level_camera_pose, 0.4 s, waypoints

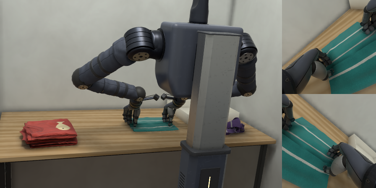R 189 593 1767, -5 100 1, -35 -2 94, 40, tips 15 21 124, 21 76 126, 4 75 125, -13 76 121, -27 78 110. L 7 593 1705, 2 100 3, 28 3 -96, 19, tips 15 -30 123, 21 -63 125, 4 -65 125, -12 -59 122, -28 -61 109. Base. Camera 610, 2 24 97, 100 -7 0
R547648692495600501465498594040t500500500i500500500m500500500r500500500l500500500 L502648676502600503528503404019t500500500i500500500m500500500r500500500l500500500 B500500500

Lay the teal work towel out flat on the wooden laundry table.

R547645692495600502465497594041r500499500 L502645677502600504528503404020t500502501i500501500r500501500l500501500
